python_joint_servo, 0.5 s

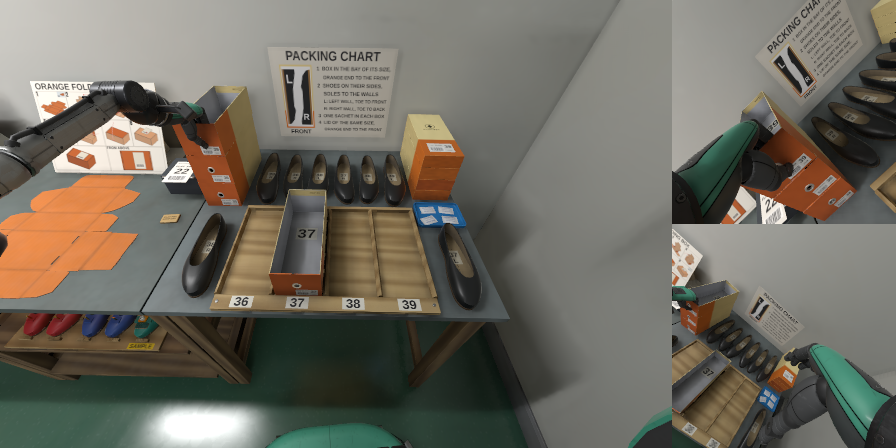R joints 134 29 -73 73 -93 108 -137, 479 -132 614, 0 0 -100, 100 0 0, 96, tips 15 -12 123, 21 106 124, 4 106 125, -13 107 122, -28 104 102. L joints 84 35 -71 48 79 -42 -8, 758 282 217, 26 -2 -97, -92 28 -25, 0, tips 15 -41 123, 20 -54 125, 3 -51 125, -13 -50 122, -28 -50 110. Torso joints 283. Base. Head -5 41. Camera 121 -7 540, 70 -6 -71, -8 -100 1
right.servo_j([2.342, 0.513, -1.273, 1.273, -1.630, 1.885, -2.385])
right.gripper.move(0.096)
right.move_thumb(0.015, -0.012, 0.123)
right.move_index(0.021, 0.106, 0.124)
right.move_middle(0.004, 0.106, 0.125)
right.move_ring(-0.013, 0.107, 0.122)
right.move_little(-0.028, 0.104, 0.102)
left.servo_j([1.474, 0.609, -1.243, 0.833, 1.370, -0.730, -0.143])
left.gripper.move(0.000)
left.move_thumb(0.015, -0.041, 0.123)
left.move_index(0.020, -0.054, 0.125)
left.move_middle(0.003, -0.051, 0.125)
left.move_ring(-0.013, -0.050, 0.122)
left.move_little(-0.028, -0.050, 0.110)
torso.move(0.283)
base.move(0.000, 0.000, 0.000)
head.move(-0.080, 0.711)

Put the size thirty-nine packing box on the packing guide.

right.servo_j([2.345, 0.512, -1.272, 1.271, -1.629, 1.887, -2.386])
left.servo_j([1.545, 0.699, -1.326, 1.060, 1.299, -0.778, 0.073])
left.move_thumb(0.016, -0.059, 0.116)
left.move_index(0.020, -0.040, 0.120)
left.move_middle(0.004, -0.047, 0.122)
left.move_ring(-0.012, -0.045, 0.120)
left.move_little(-0.027, -0.049, 0.109)
torso.move(0.282)
